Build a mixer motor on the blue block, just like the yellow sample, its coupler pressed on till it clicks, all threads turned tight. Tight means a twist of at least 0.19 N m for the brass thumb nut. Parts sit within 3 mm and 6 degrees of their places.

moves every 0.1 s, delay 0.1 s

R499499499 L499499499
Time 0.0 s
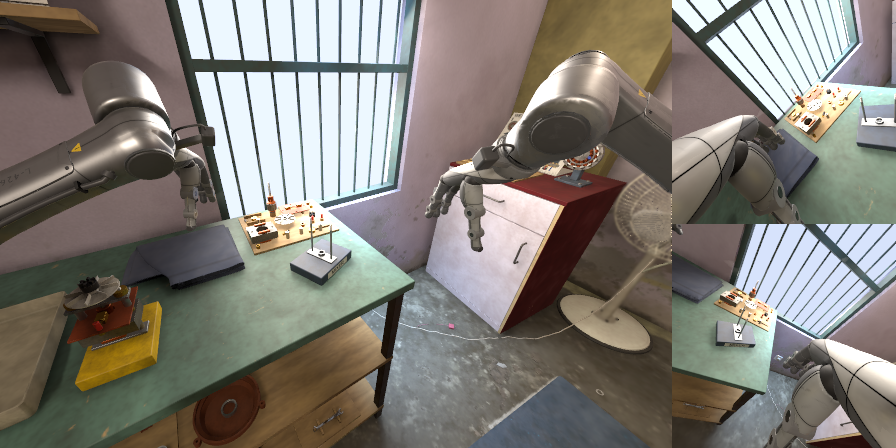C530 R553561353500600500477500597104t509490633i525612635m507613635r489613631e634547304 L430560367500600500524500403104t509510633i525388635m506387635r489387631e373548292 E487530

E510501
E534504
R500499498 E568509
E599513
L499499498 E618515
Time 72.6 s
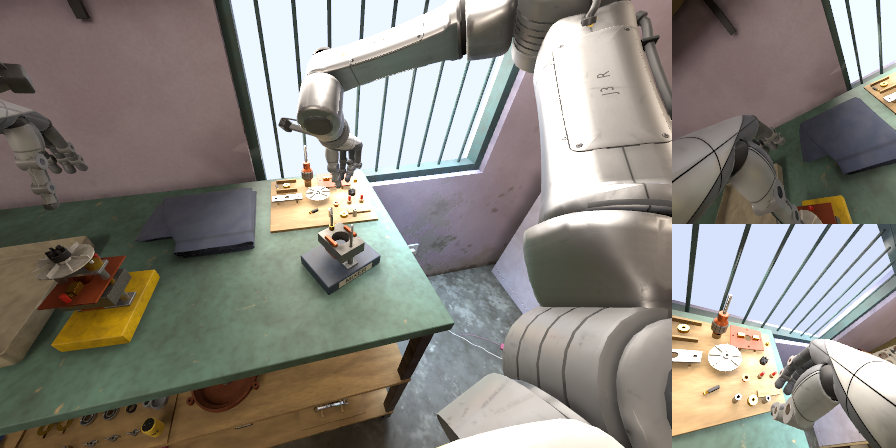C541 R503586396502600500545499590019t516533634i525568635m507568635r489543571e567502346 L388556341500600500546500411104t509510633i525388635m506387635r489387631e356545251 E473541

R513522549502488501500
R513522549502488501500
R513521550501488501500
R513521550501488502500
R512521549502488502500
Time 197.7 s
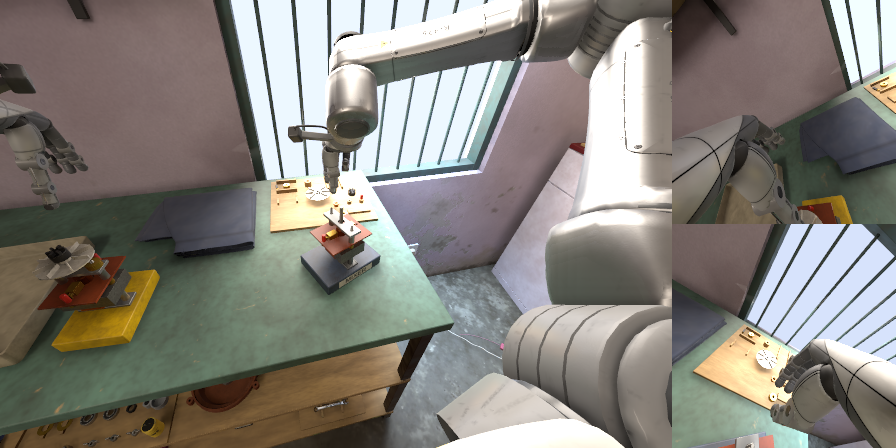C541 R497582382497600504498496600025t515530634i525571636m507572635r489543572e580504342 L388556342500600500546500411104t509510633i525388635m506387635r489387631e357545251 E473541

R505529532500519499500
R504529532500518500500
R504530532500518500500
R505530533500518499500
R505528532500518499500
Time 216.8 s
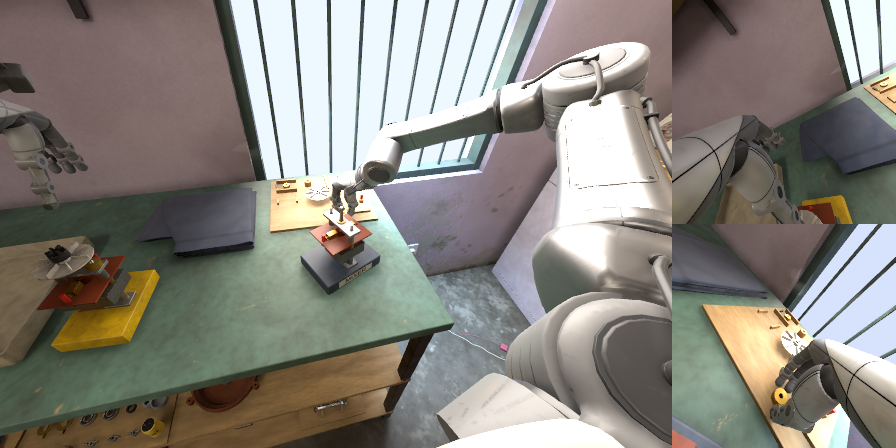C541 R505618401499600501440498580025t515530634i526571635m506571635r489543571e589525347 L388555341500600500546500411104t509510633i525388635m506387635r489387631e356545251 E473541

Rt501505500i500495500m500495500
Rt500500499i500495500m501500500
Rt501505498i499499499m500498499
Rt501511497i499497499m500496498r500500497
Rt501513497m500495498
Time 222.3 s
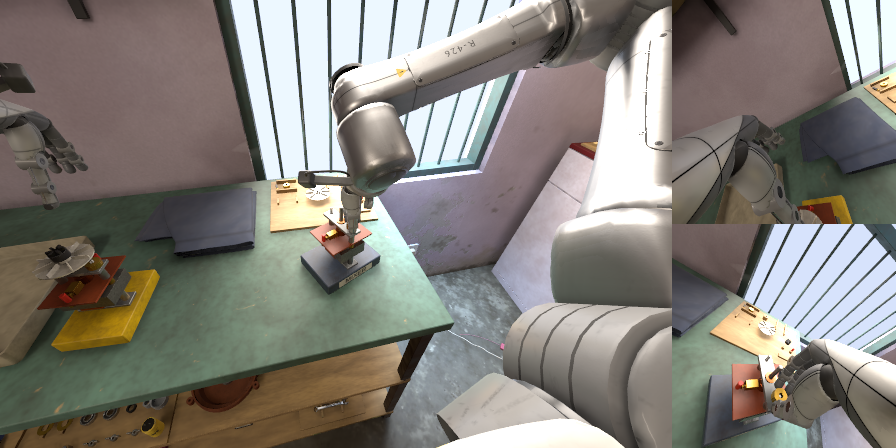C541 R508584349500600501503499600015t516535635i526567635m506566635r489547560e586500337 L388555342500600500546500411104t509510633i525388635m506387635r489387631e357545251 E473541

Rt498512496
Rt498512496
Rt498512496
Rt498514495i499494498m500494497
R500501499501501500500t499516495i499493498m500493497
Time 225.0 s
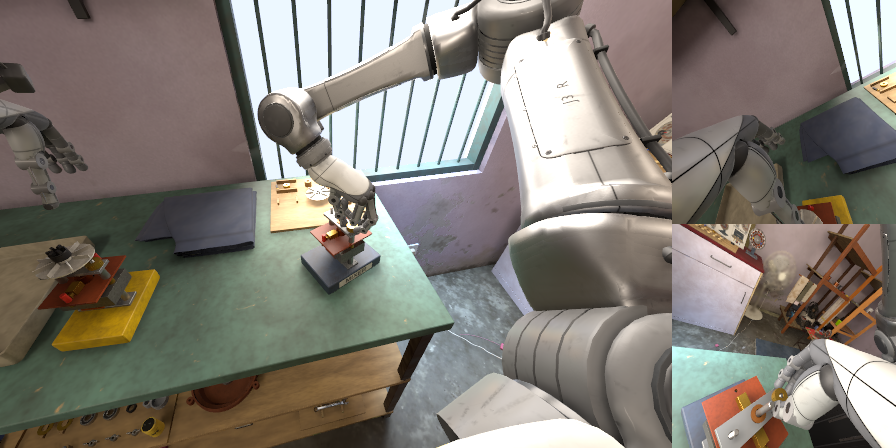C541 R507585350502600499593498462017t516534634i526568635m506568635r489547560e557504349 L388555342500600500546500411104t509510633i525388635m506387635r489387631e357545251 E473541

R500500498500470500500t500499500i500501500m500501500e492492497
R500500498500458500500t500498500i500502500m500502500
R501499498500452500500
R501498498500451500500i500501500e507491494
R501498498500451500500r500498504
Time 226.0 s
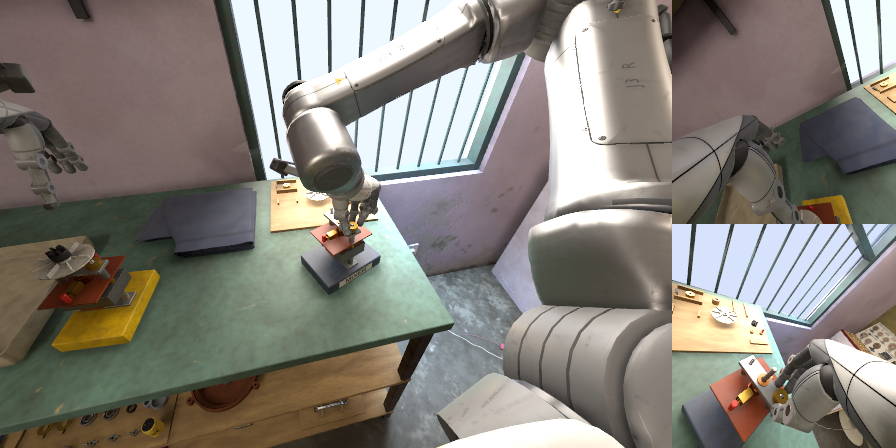C541 R507585350502600502545498589023t515531634i526570635m507570635r489543568e570498343 L388556341500600500546500411104t509510633i525388635m506387635r489387631e357545251 E473541

R502499499501471501500
Rr500500501
hold
R499499499499500500500
hold
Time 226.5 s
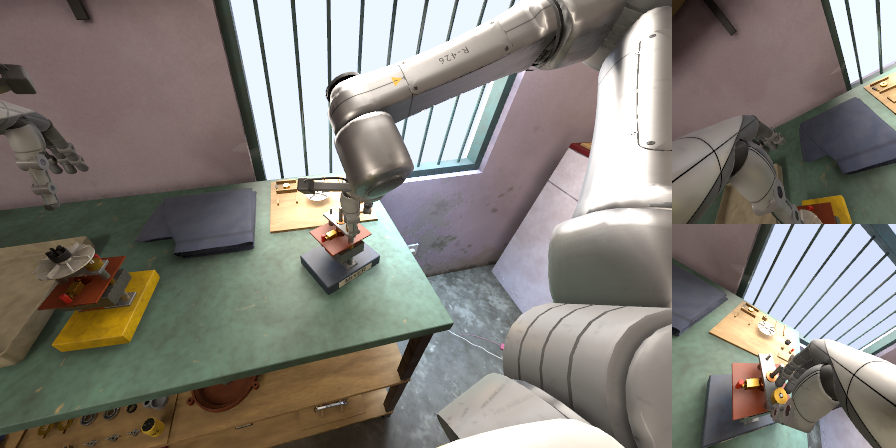C541 R507585350500600503503497600023t515531634i526571635m507570635r489544571e584500338 L388556342500600500546500411104t509510633i525388635m506387635r489387631e356545251 E473541

R501499499
Rt500501500i500499500m500498500
R500500499500501500500t501505500i500496500m500495500
R500500499500503500500
R500500499501509500500t500499500i500496500m500495500
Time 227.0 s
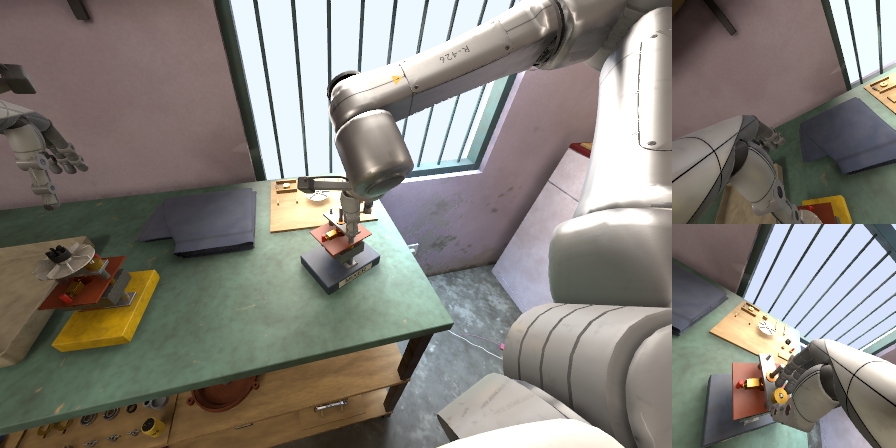C541 R507586349500600502504498600019t516533634i526568635m507567635r489544571e584500338 L388556342500600500546500411104t509510633i525388635m506387635r489387631e356545251 E473541

R500499499501516500500t500499500i500496500m499500500
R499500499500529500500t501505499i500499500m500498499
R499500499499542500500t501512497i499497498m500495497r500500498e455496513
R499499499500548500500t502517495i498494497m500492496r500500497
R500499500500549499500t502518494i498493497m499491496r500500497
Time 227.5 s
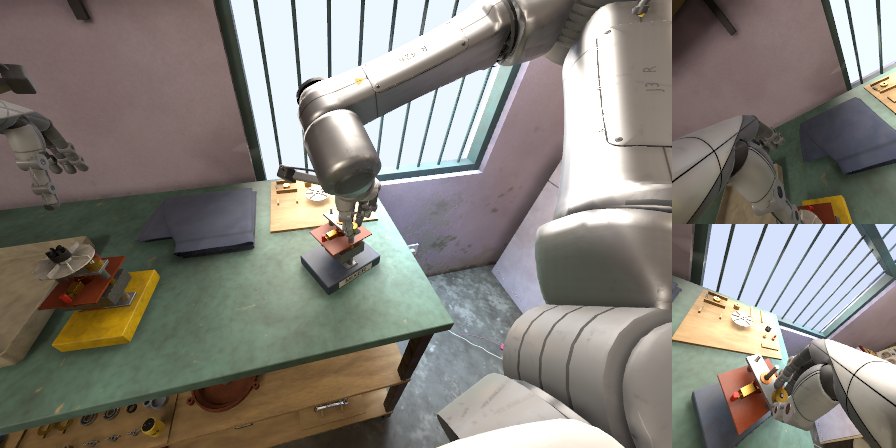C541 R507586350500600502544499590017t516534634i526566635m507566635r489544571e571498342 L388556342500600500546500411104t509510633i525388635m506387635r489387631e356545251 E473541

R500499500500549499500t501517495i499493498r500500497e467506511
R500499500500549500500t501516495r500500497
R500499500500550500500t501516495m500492497r500500497
R500499501500550500500t501516495r500500497e490511507
R501499501500549500500t501516495r500501497
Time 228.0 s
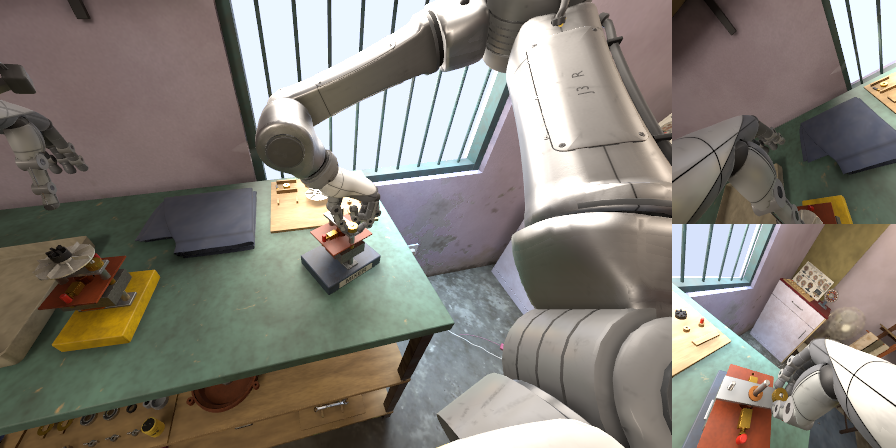C541 R507586350502600501598498521015t516535634i526566635m506566635r489544566e557501347 L388556341500600500546500411104t509510633i525388635m506387635r489387631e357545251 E473541

R501499501500546500500t501516495r500501497
R501499501500529500500t501516495r500501497
R501499500500511501500t500516495
R500499500500502501500t500516495r500501499
Rt500516495r499502499
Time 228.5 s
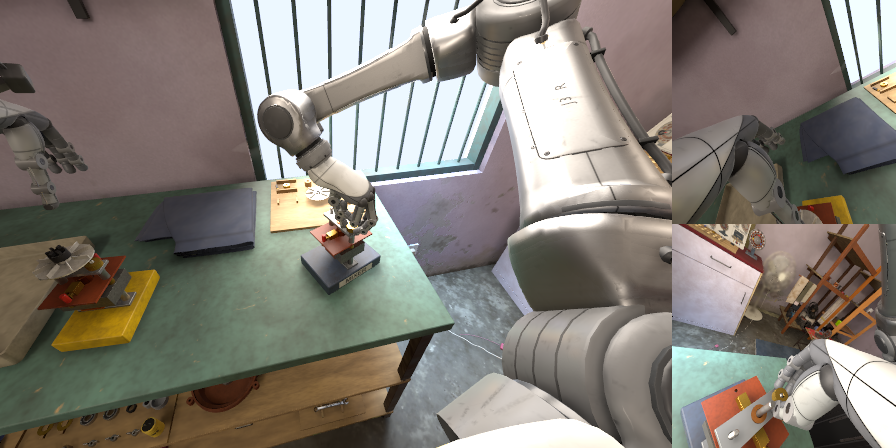C541 R507586350502600500591498460015t516535634i526566635m507566635r489545561e558505349 L388555341500600500546500411104t509510633i525388635m506387635r489387631e357545251 E473541

Rt500512496i499494498m500493497r500501499
Rt500504499i500498499m500498499r500499500
R501499500500498500500t500499500i500501500m500501500
R501499500500492500500
R500499500500483500500t500499500i500501500e494495498
R500499499500470501500i500501500m500501500
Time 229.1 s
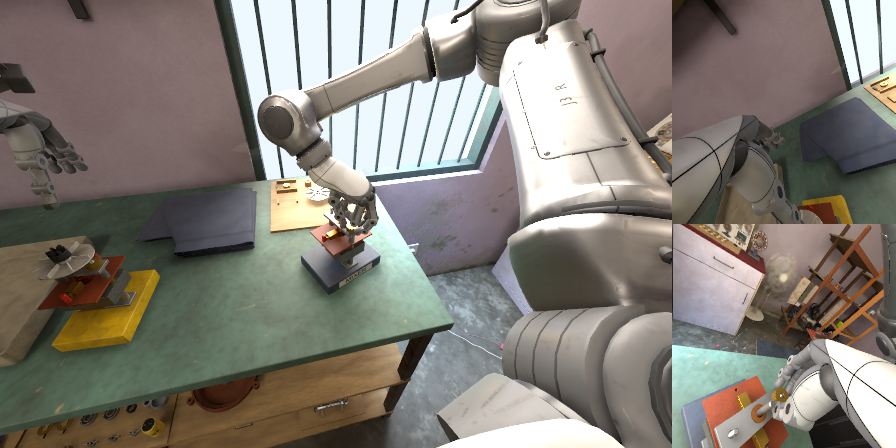C541 R507586350502600499593497464018t516533634i526568635m507568636r489545561e558505349 L388556341500600500546500411104t509510633i525388635m506387635r489387631e357545251 E473541

R501499498500458500500t500498500i500502500m500501500
R501499498500452500500i500501500e500490495
R501499498501451500500
R501498498501451500500m500501500r500499502
R501498498500451500500r500499505e520493492
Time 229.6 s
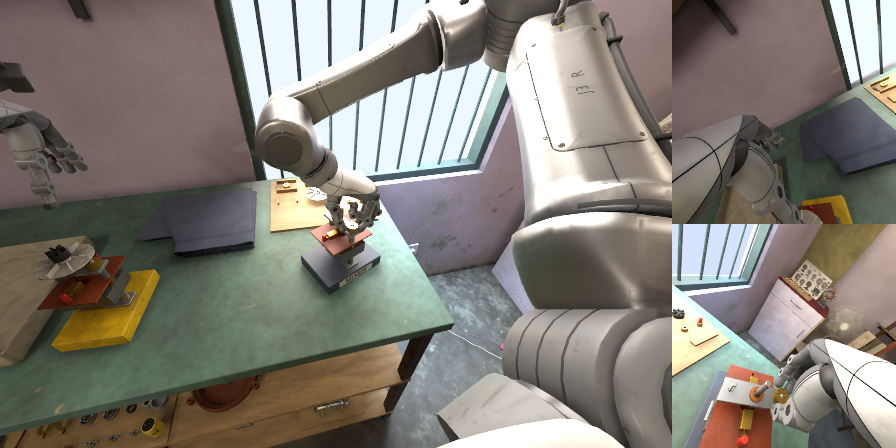C541 R507586350502600501589498545022t515532634i526569635m507569636r489545561e560499346 L388555341500600500546500411104t509510633i525388635m506387635r489387631e357545251 E473541

R501499498500451500500i500501500r500499506
R502499498500451500500t500499500r500499506
R502499499500452501500r500500505e547503486
R502499499501455501500r500500504
R502499498501471501500
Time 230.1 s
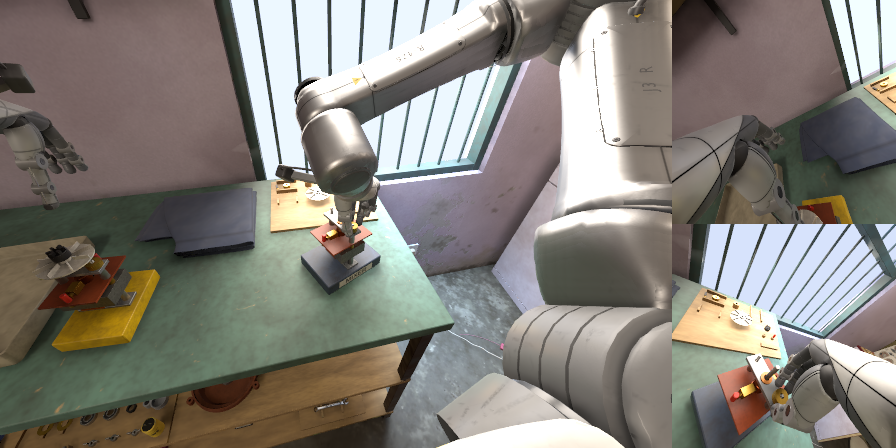C541 R507585350501600502520498598023t515531634i526570635m507570636r489543569e581499339 L388555341500600500546500411104t509510633i525388635m506387635r489387631e357545251 E473541

hold
hold
hold
R500499499500501500500t500501500m500498499
R501499499500503500500t501504500i500496500m500494499
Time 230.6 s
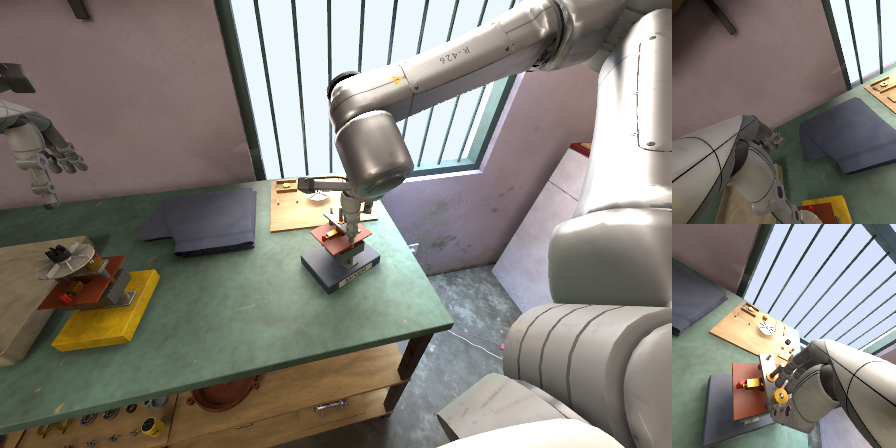C541 R508585350500600502503498600023t515531634i526570635m507570636r489543571e585500338 L388556342500600500546500411104t509510633i525388635m506387635r489387631e357545251 E473541

R500499499500508500500m500495500
R500500499500516500500t501504500m500496500
R499500499500530500500t500499500i499496500m500501500
R499500500500542500500t500504499i499499500m500498499e453495514
R499500500500548500500t501511497i499497499m500495498r500500498
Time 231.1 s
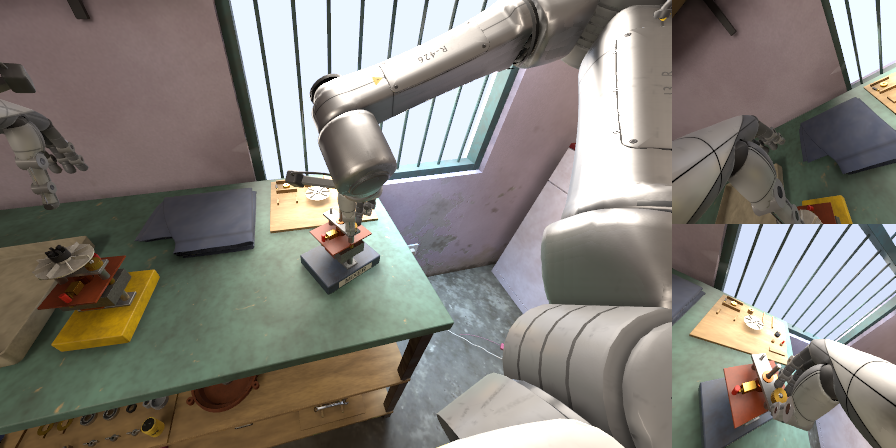C541 R507585350500600502536498593018t515532634i526566635m507567636r489543571e571498343 L388555342500600500546500411104t509510633i525388635m506387635r489387631e356545251 E473541

R499499499500549499500t502517495i499495498m500491497r500500497
R500499499500549499500t502518495i499494498r500500497e467506510
R500499500500550500500t501517495i499493498m499490496r500500497
R500499500500550500500t501516495r500500497
R500499501500550500500t501516495r500500497e490511507
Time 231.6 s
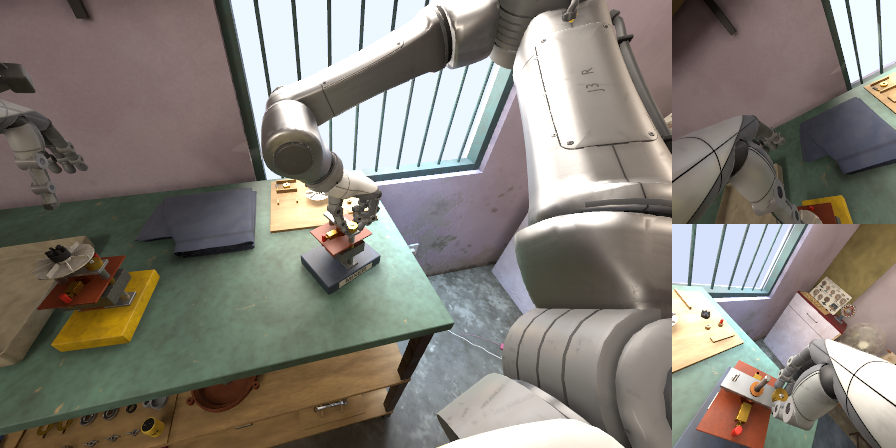C541 R507585350502600501592498538015t516535634i526566635m507566636r489544567e558500347 L388555341500600500546500411104t509510633i525388635m506387635r489387631e357545251 E473541

R501499501500550500500t501515495r500501497
R501499500500546500500t501515495r500501497
R501499500499529500500t501515495r500501497
Rt501515495
R500499500500502501500t500515495r500501498
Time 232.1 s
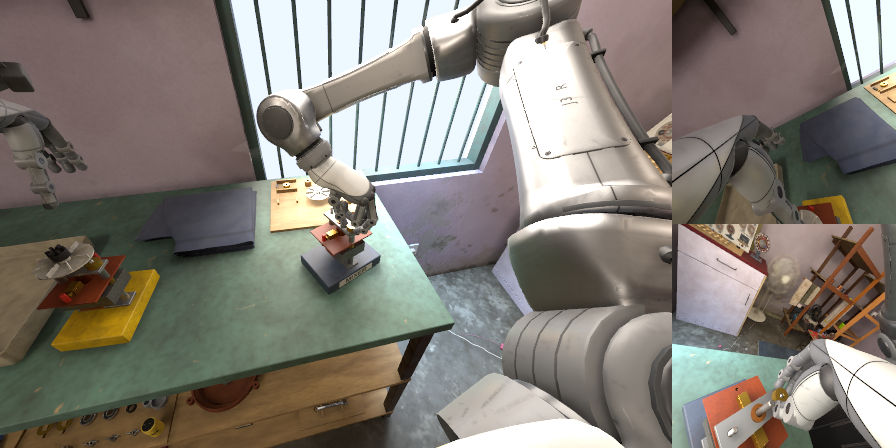C541 R507585350503600499592497462015t516535634i526566635m506566636r489545562e558505349 L388555341500600500546500411104t509510633i525388635m506387635r489387631e357545251 E473541

Rt500515495
Rt500511497i499494498m500493497
Rt500504499i500498499m500497499r500500501
R500499500500498500500t500499500i500501500m500501500r500499501
R500499500500492500500
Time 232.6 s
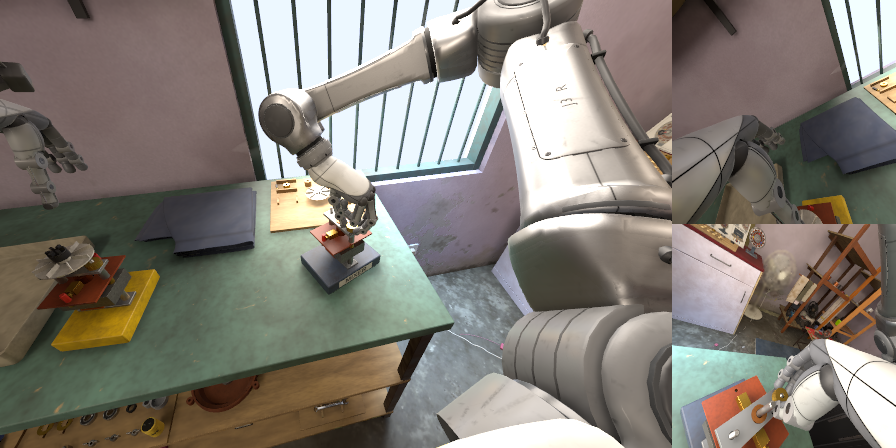C541 R507585350502600499592498460016t516534634i526567635m506566636r489546561e558506349 L388555341500600500546500411104t509510633i525388635m506387635r489387631e357545251 E473541

R500499499500484500500t500499500i500501500e493495499
R501499499501470500500t500499500i500501500m500501500
R501499498501458500500t500497500i500502500m500502500
R500499497500452500500e499490495
R500499498500451500500
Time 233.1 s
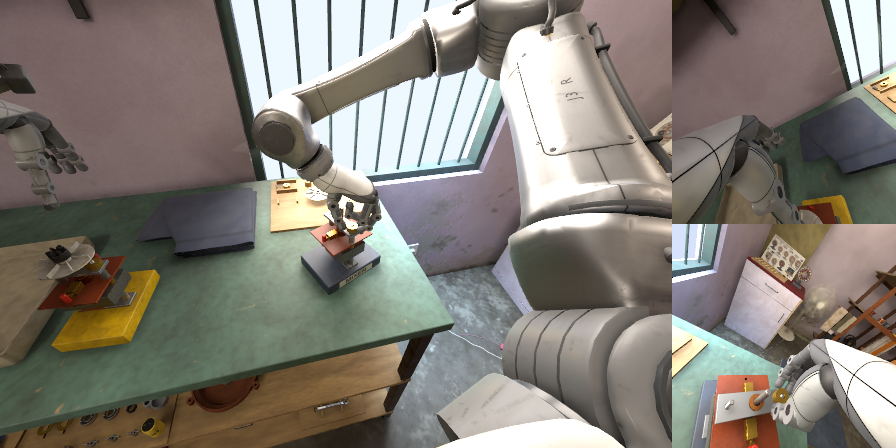C541 R507586350502600500598498519022t515531634i526569635m506569636r489545561e557502348 L388556341500600500546500411104t509510633i525388635m506387635r489387631e357545251 E473541

R501499498500451500500m500501499r500499504
R502499498501451500500m501501499r500499506e521493492
R502499499501452500500i500501500r500499506
R502498498500452500500r500500505
R502498498500451500500r500500504e547503486
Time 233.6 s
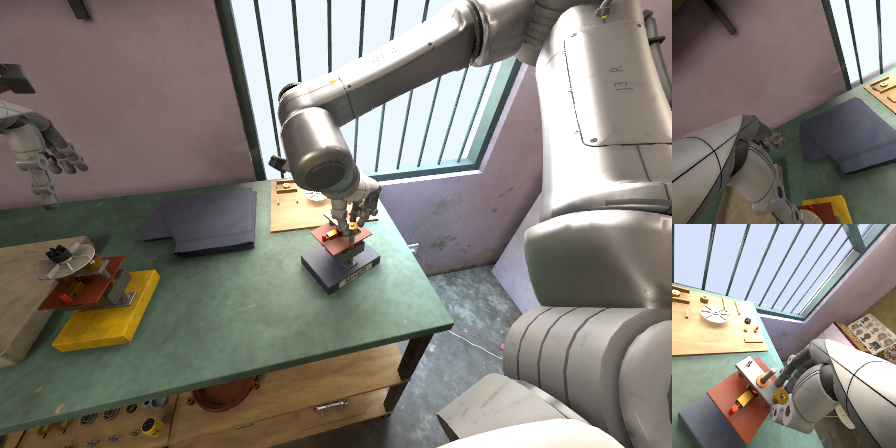C541 R507586350502600502553498585024t515531634i526570635m507571635r489543568e566499344 L388556341500600500546500411104t509510633i525388635m506387635r489387631e357545251 E473541

R502499499500454501500
R502499499500471501500
hold
hold
hold
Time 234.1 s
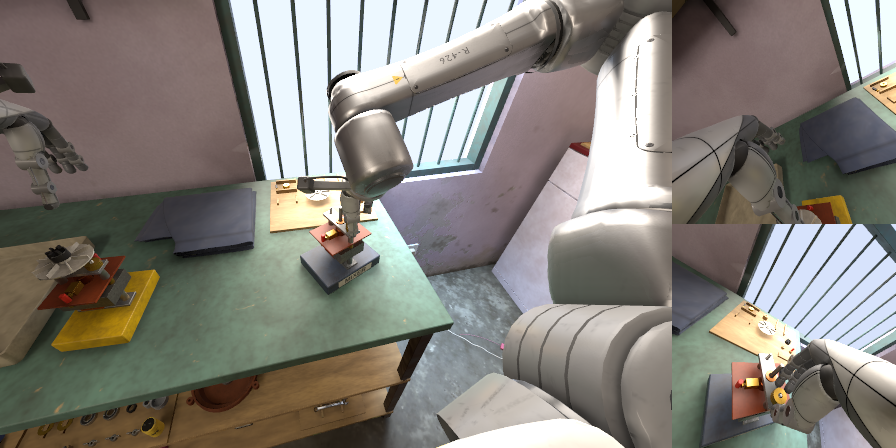C541 R507585350501600502503498600024t515531634i526571635m507571635r489543571e584501339 L388555342500600500546500411104t509510633i525388635m506387635r489387631e356545251 E473541

Rt500501500i500498500m500499500
R501499498500503500500t501504500i500495500m500496500
R500499498501509500500
R499500499501516500500t501504500i500495500m500496500
R499500500500529500500t500499500i499500500m500496500e464494511
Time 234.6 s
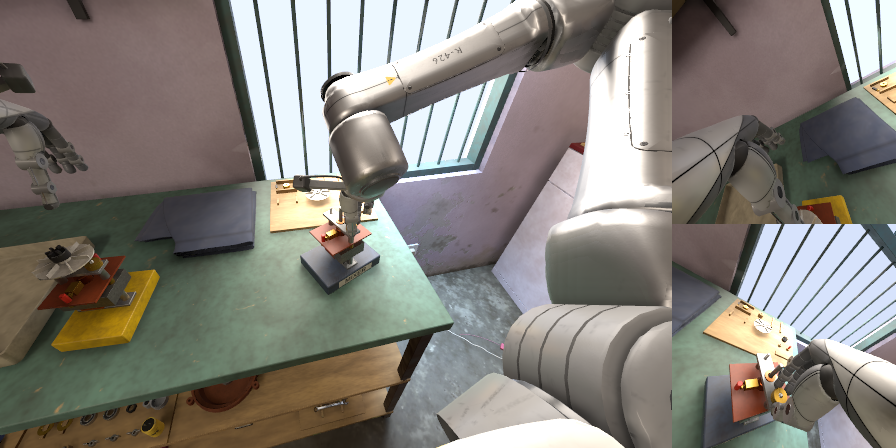C541 R507585350500600503515497599018t516533634i526567636m507567635r489543571e580500340 L388555342500600500546500411104t509510633i525388635m506387635r489387631e356545251 E473541

R499500500499542500500t500506499i499497499m500498499
R499499500500549500500t501513496i499494498m500496498r500500497
R499499499500550500500t502518494i499492497m500494496e459503512
R500499499500550499500t501517495r500500497
R500499500500549499500t501516495i498491497m499492497r500500497e474505507
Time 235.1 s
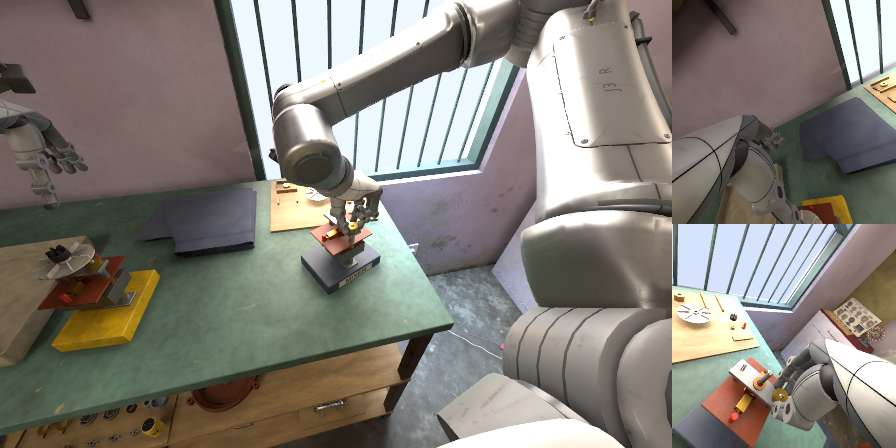C541 R507586349501600501579498561015t516535634i526566635m507566635r489544568e563499345 L388556342500600500546500411104t509510633i525388635m506387635r489387631e357545251 E473541

R500499501500549500500t501516495r500500497e480499502
R500499501500550500500t501516495r500500497
R500499500500550500500t501516495r500501497e496508505
R501499501500546500500t501516495r500501497
R501499501500529500500t501516495r500501497
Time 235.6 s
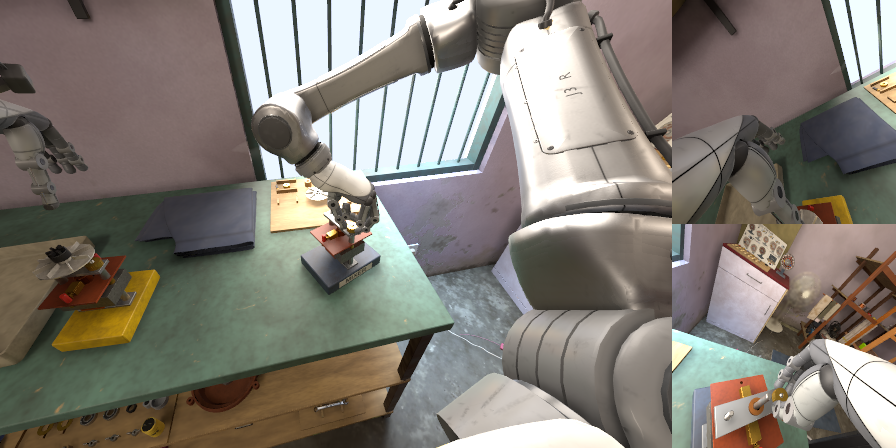C541 R507586350503600500597497476015t516535634i526566635m506566635r489544564e555501347 L388555341500600500546500411104t509510633i525388635m506387635r489387631e357545251 E473541

R501499500500511501500t501516495r500501498
R500499500500502501500t501516495
Rt501516495r500502499
Rt500512497i499493498m500494498r500501499
Rt500504499i500498499m500498499r500499500
R500499500500498500500t500499500i500501500m500500499
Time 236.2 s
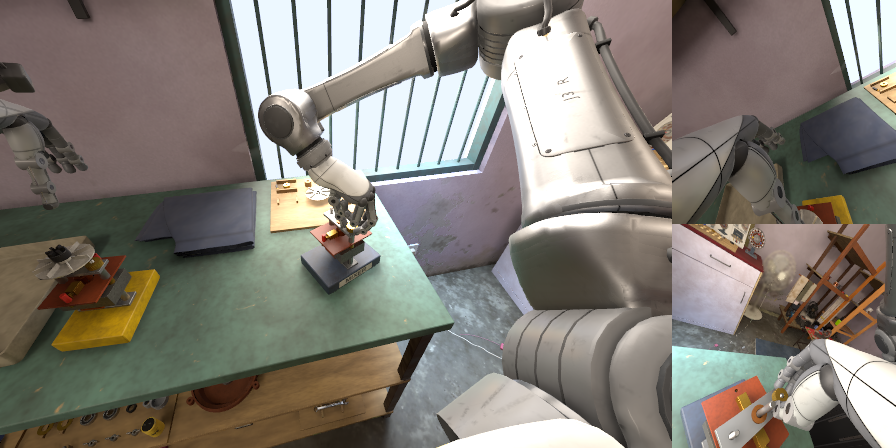C541 R507586350502600499592498460015t516535634i526566635m506566635r489546560e557503348 L388555341500600500546500411104t509510633i525388635m506387635r489387631e357545251 E473541

R500499500500492500500m500501500
R500499499500484500500t500499500
R501499499500470501500t500499500i500501500m500501500e493492496
R501499498500458501500t500498500i500502500m500501500
R501499498500452500500m500501500
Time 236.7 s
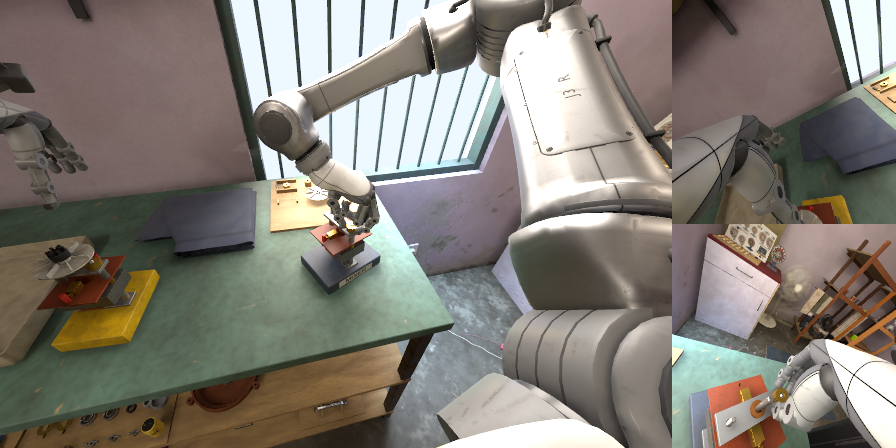C541 R507586350502600499599498484019t516533634i526568635m506568635r489545561e556501347 L388555341500600500546500411104t509510633i525388635m506387635r489387631e357545251 E473541

R501499498501451500500
R501499498501451500500i500501500m500501500r500499504e512491493
R501498498501451500500m501501500r500499506
R501499498500451500500t500499500r500499506
R502499499500451500500r500500506e538499489
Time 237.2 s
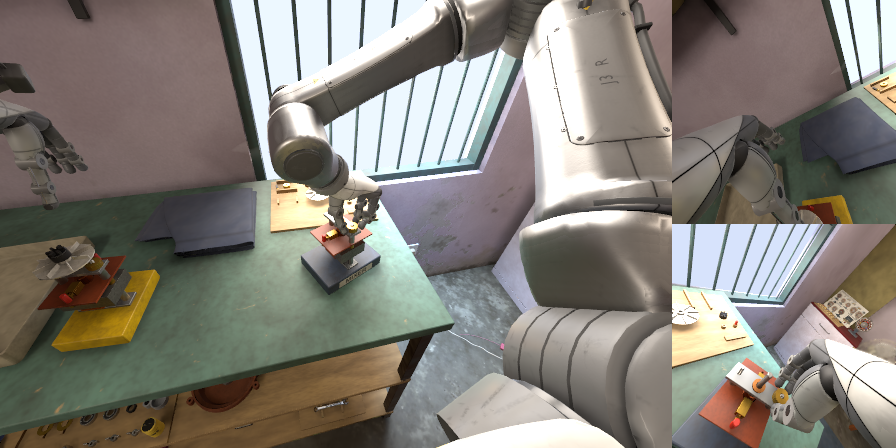C541 R507586350501600501567498574022t515532634i526570636m506570635r489544566e565496343 L388556341500600500546500411104t509510633i525388635m506387635r489387631e357545251 E473541

R502499499501451500500
R502499498501455501500r500500503
R502498498500472501500
R502499499500490501500
hold
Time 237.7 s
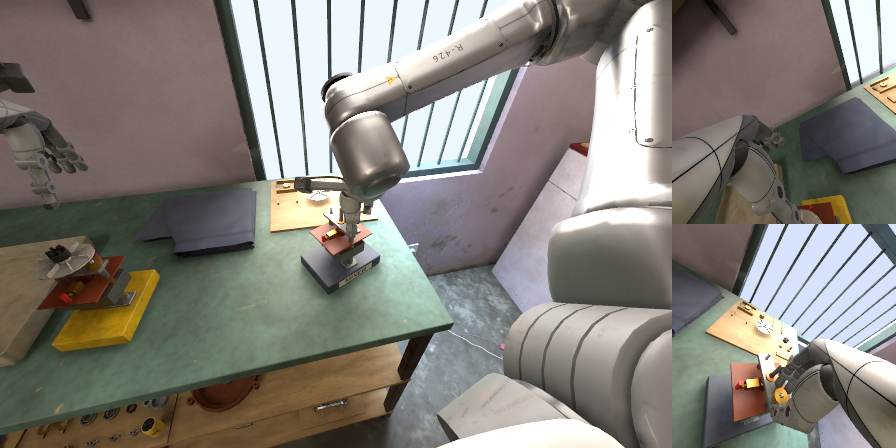C541 R507585349500600502503498600023t515531634i526570636m507570635r489544571e583499338 L388555342500600500546500411104t509510633i525388635m506387635r489387631e356545251 E473541

hold
R500499499500500500500t500501500i500498500m500498500
R501499499500501500500t501504500i500495500m500495500
R500499499500507500500i500494500m500495500
R500500499500515500500t501504500i500495500m500495500e479494506
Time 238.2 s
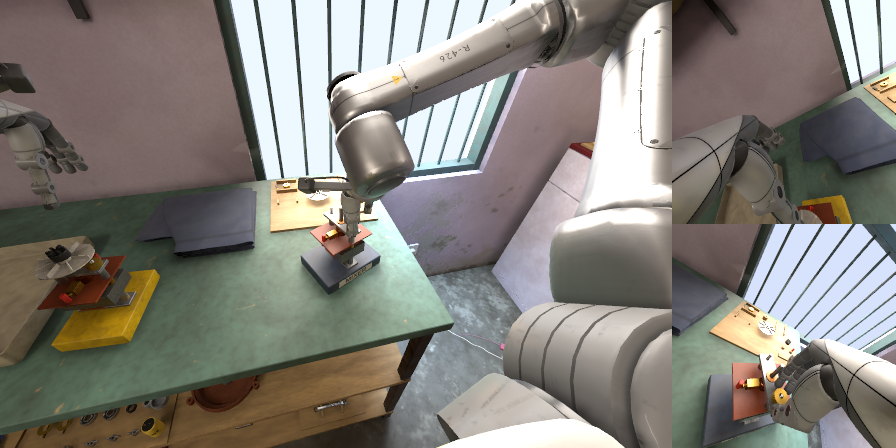C541 R508585350500600502503498600020t515532634i526568636m507568635r489544571e584499338 L388555342500600500546500411104t509510633i525388635m506387635r489387631e357545251 E473541

R499500499500529500500t500505499i499498499m500498499
R499499499500542500500t501511497i498495498m500496498r500500497
R498500500500548500500t502517494i498493497m499494496e451498514
R499500500500549499500t501516494r500500497
R499499500500549499500t501517495i499491497m500492497r500500497
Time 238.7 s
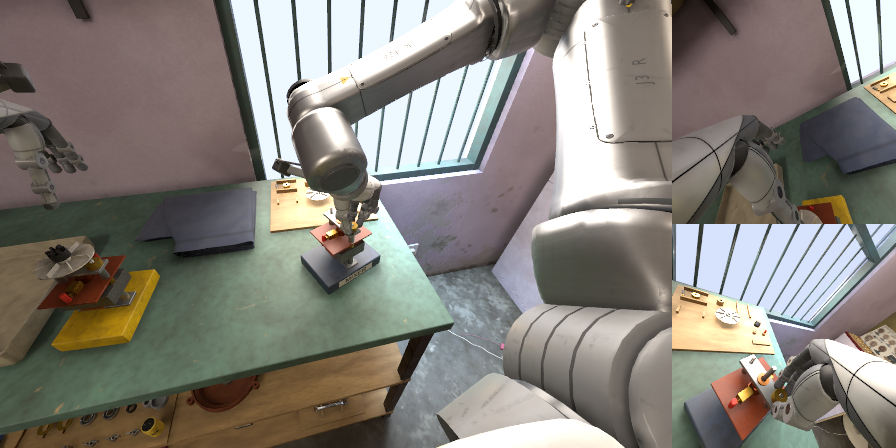C541 R507586350501600502565498576015t516534634i525566635m506565635r489544568e563496344 L388556342500600500546500411104t509510633i525388635m506387635r489387631e357545251 E473541

R500499501500550500500t501516495r500500497e475509509
R500499501500550500500t501516495r500500497
R500499501500550500500t501517495r500501497
R500499501500549500500t501517495r500501497e497512507
R500499501500546500500t501516495r500501497
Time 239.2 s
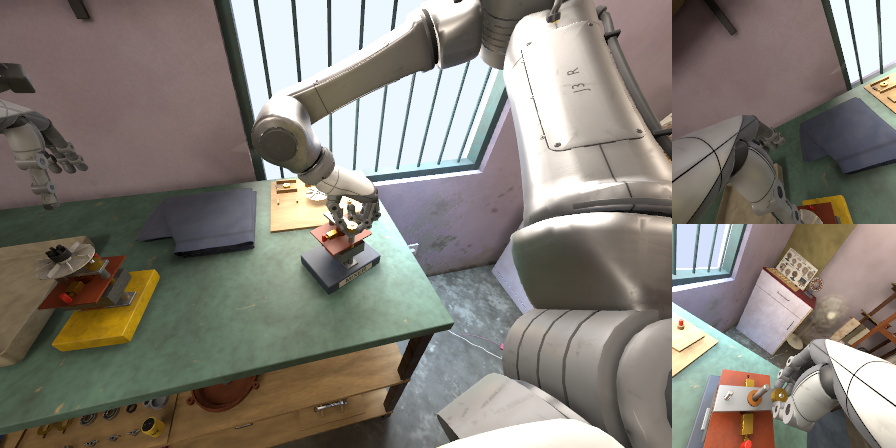C541 R507586350502600500600498496015t516534634i526565635m507565635r489544564e556501348 L388555342500600500546500411104t509510633i525388635m506387635r489387631e357545251 E473541

R500499501500530500500t501516495r500501498
Rt501516495m499491496r500501498
Rt501516495r500501499
Rt501516495r500501499
Rt501512497i499493498m500493497
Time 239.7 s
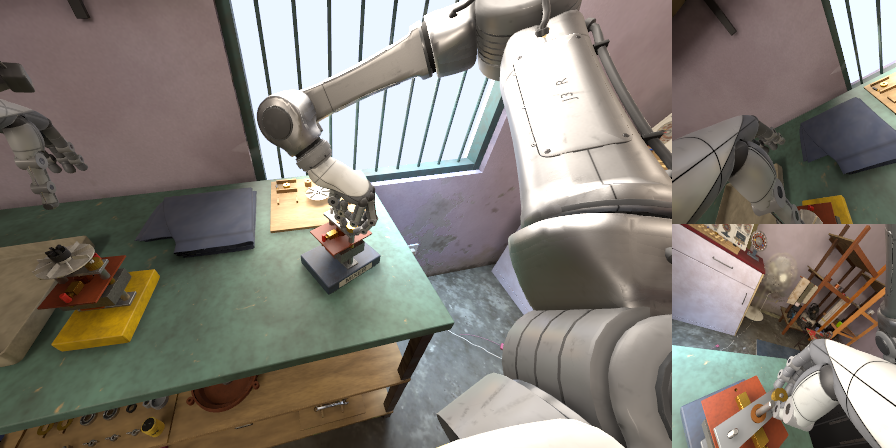C541 R507586350503600499592497462015t516535634i526566635m507565635r489546560e557503349 L388555341500600500546500411104t509510633i525388635m506387635r489387631e357545251 E473541

Rt500504499i499498499m500498499
R500499501500498501500t500499500i500501500m500501500r500499500
R500499501500492501500
R501499500500483501500t500499500
R501499499501470500500t500499500i500501500m500500499e493492497
R500499498501458500500t500498500i500502500m500502500
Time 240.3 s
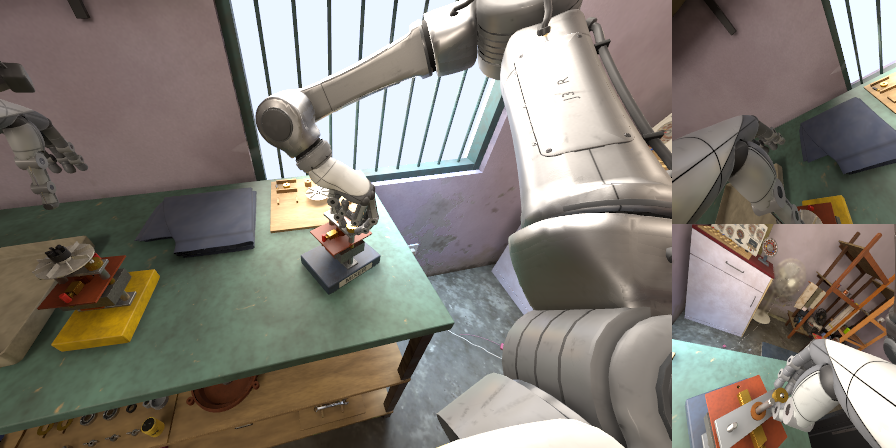C541 R507586350502600499598498479019t516533634i526567636m506568636r489545560e556501348 L388555341500600500546500411104t509510633i525388635m506387635r489387631e357545251 E473541

R500499498500452500500t500498500m500502500
R501499498500451500500e507490493
R501499498500451500500t500501500i500501500m500501500r500500502
R501499498501451500500t500501500m500501500r500499506
R501499499501451500500t500500501i499501500r500499507e530496491
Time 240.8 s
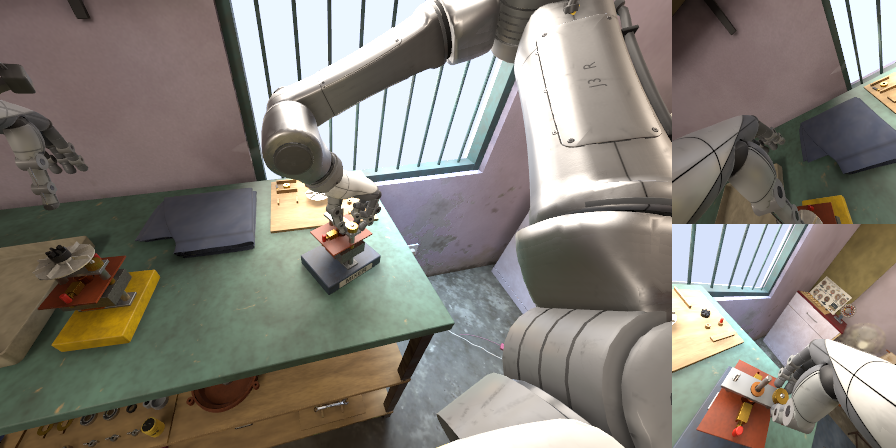C541 R507586350502600501584498554023t515531634i526569636m506570636r489545561e559497345 L388556341500600500546500411104t509510633i525388635m506387635r489387631e357545251 E473541

R502499499500451500500t500499500r500499506
R502498498500451500500r500499505
R502498498500454501500e552508485
R502499499501471501500r500500502
Rr500500501
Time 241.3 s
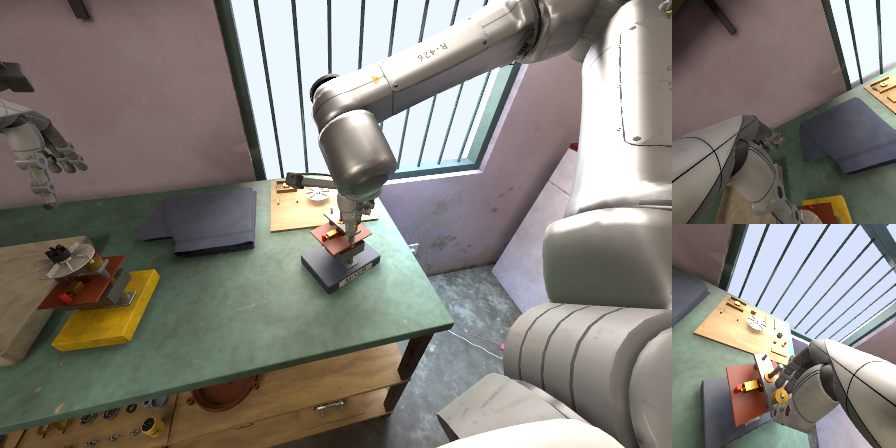C541 R507586350501600502504498600024t515531634i525570636m506571636r489543570e583498338 L388555342500600500546500411104t509510633i525388635m506387635r489387631e356545251 E473541

hold
hold
R500499498499501500500t500501501i500498500m500498500
R501499498499503500500t501504501i500495500m500494500
R501500499500508500500t501505500i500495500
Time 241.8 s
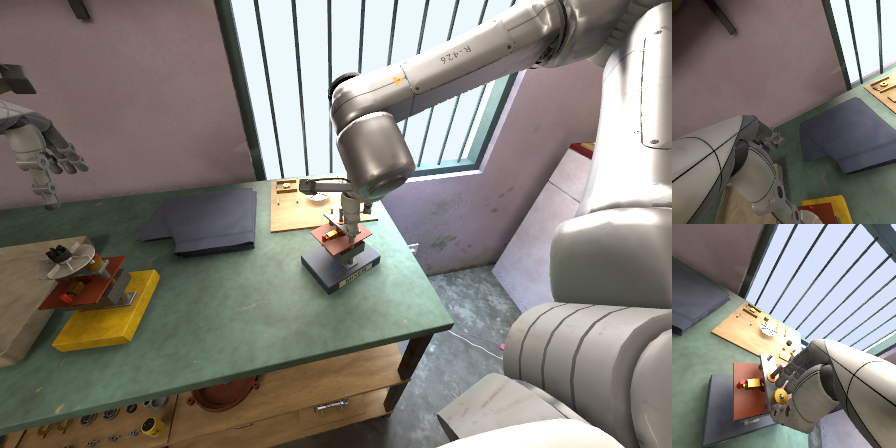C541 R507586350500600502501498600023t515531634i525570636m506570636r489543571e584499337 L388556342500600500546500411104t509510633i525388635m506387635r489387631e357545251 E473541

R500500499500516500500t501506500i500495500m500495500
R499500499500530500500t501507498i500497499m500498498
R499500500500542500500t501514496i499494498m500495497r500500497e453495513
R499500500500548500500t502518494i498493497m500493496
R499499500500549499500t502518494r500500497
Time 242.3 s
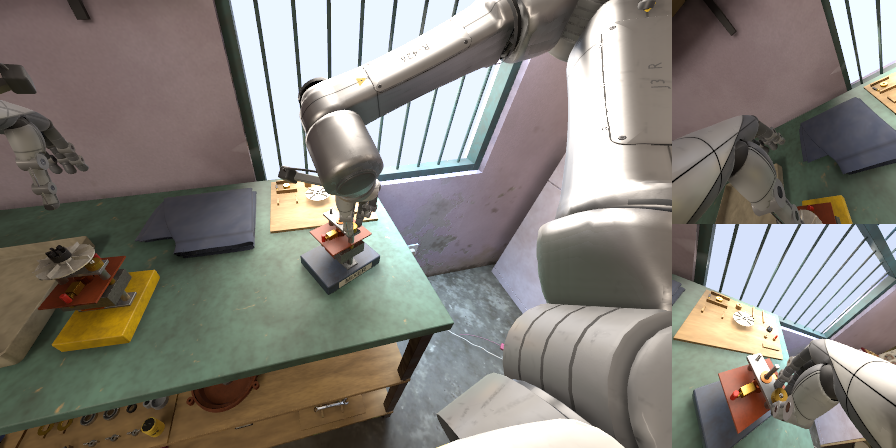C541 R507586350500600502550498587016t516534635i526566636m507566635r489543569e567497343 L388555342500600500546500411104t509510633i525388635m506387635r489387631e357545251 E473541

R499499500500549499500t502519494i499491497m500492497r500500497e465505511
R500499501500550500500t502518494r500500497
R500499501500550500500t501518494r500500497
R500499501500549500500t502518494i498491497r500501497e489511507
R500499501500550500500t501518494r500501497
